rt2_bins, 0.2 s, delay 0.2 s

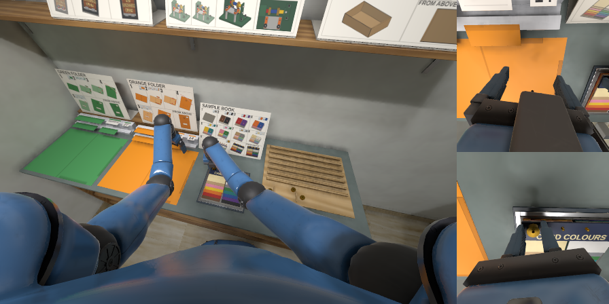R 548 114 48, 0 0 -100, 3 -100 0, 33. L 635 339 111, 8 -1 -100, -36 -93 -2, 94. Base. Camera 103 4 833, 58 3 -81, 6 -100 0

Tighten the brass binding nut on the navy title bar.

0 128 128 128 129 128 125 221 128 128 128 128 128 128 0 128 128 128
